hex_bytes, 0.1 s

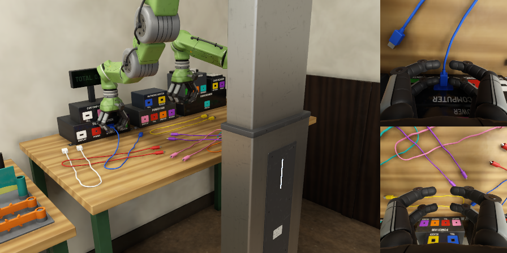R -36 335 1350, 0 100 0, -75 0 -66, 23, tips 18 -20 131, 18 20 130, -18 20 130, -18 -20 130. L -334 442 1331, -1 100 1, -75 0 -66, 14, tips 18 17 130, 18 -13 130, -18 -16 131, -18 16 131. Base. Camera 477, -1 31 95, 100 2 0

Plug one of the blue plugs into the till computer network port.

800800800800800800D05800800800800800800800800800800800800800800800800800800C69800800800800812803800800800800800800800800800
